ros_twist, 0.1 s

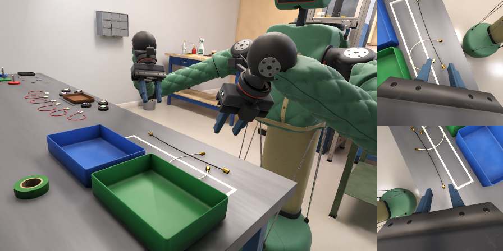R 713 -194 123, 22 52 -82, 96 -28 8, 40. L 744 139 125, -17 -48 -86, -84 53 -13, 40. Camera 1227 453 329, -69 -64 -34, -69 72 7

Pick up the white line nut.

right_twist: {linear: {x: 0.038, y: 0.035, z: -0.080}, angular: {x: -0.33, y: 0.22, z: 0.37}}
right_gripper: {position: 0.040}
left_twist: {linear: {x: 0.031, y: -0.075, z: -0.080}, angular: {x: 0.25, y: 0.09, z: -0.60}}
left_gripper: {position: 0.040}
